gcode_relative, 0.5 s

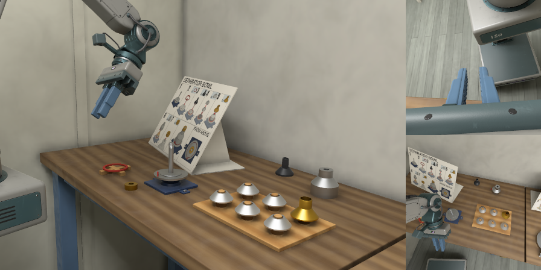R 317 -117 1039, -66 -9 -75, 10 97 -21, 17. Base. Camera -259 -883 1201, 76 61 -22, 63 -77 3

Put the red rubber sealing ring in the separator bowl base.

G91 G1 X47.2 Y37.7 Z-14.7 A11.0 B-10.9 C-50.7 S16.6
